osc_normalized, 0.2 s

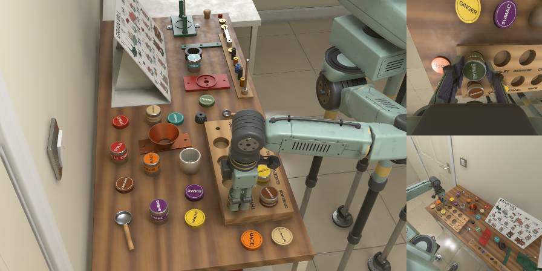R 637 178 929, -3 -12 -99, -26 -96 12, 44. Base. Camera 999 794 1817, -29 -66 -70, -92 39 1

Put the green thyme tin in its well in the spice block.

[-0.001, -0.016, -0.015, 0.073, -0.024, -0.001, 0.41, 0.000, 0.000, 0.000]
